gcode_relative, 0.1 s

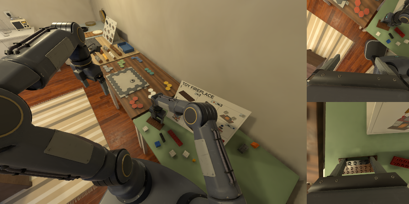R 470 203 24, 0 0 -100, -21 -98 1, 75. L 285 439 401, 0 0 -100, 0 -100 0, 110. Base. Camera 42 35 764, 59 27 -76, 42 -91 0

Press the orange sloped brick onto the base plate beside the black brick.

G4 P0
